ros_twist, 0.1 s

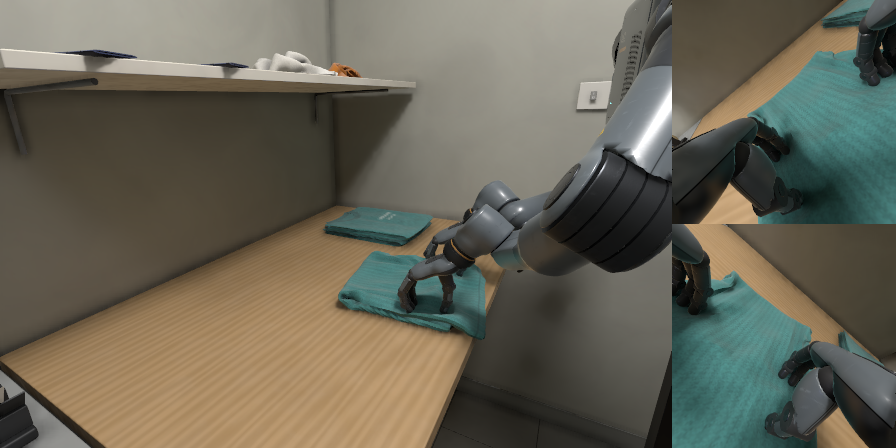R 421 -97 831, 0 1 -100, 100 0 0, 50, tips 17 13 123, 27 80 125, 6 80 124, -16 80 121. L 420 96 827, -1 0 -100, -100 -1 1, 50, tips 17 -14 124, 27 -80 125, 6 -80 125, -16 -80 121. Base. Camera 255 826 1251, 45 -84 -31, -89 -46 -3

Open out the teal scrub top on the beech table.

right_twist: {linear: {x: -0.035, y: -0.003, z: -0.001}, angular: {x: 0.00, y: 0.00, z: 0.00}}
right_gripper: {position: 0.050}
right_thumb: {thumb_x: 0.000, thumb_y: 0.000, thumb_z: 0.000}
right_index: {index_x: 0.000, index_y: 0.000, index_z: 0.000}
right_middle: {middle_x: 0.000, middle_y: 0.000, middle_z: 0.000}
right_ring: {ring_x: 0.000, ring_y: 0.000, ring_z: 0.000}
left_twist: {linear: {x: -0.035, y: 0.000, z: 0.002}, angular: {x: 0.00, y: 0.00, z: 0.00}}
left_gripper: {position: 0.050}
left_thumb: {thumb_x: 0.000, thumb_y: 0.000, thumb_z: 0.000}
left_index: {index_x: 0.000, index_y: 0.000, index_z: 0.000}
left_middle: {middle_x: 0.000, middle_y: 0.000, middle_z: 0.000}
left_ring: {ring_x: 0.000, ring_y: 0.000, ring_z: 0.000}
cmd_vel: {linear: {x: 0.000, y: 0.000}, angular: {z: 0.00}}
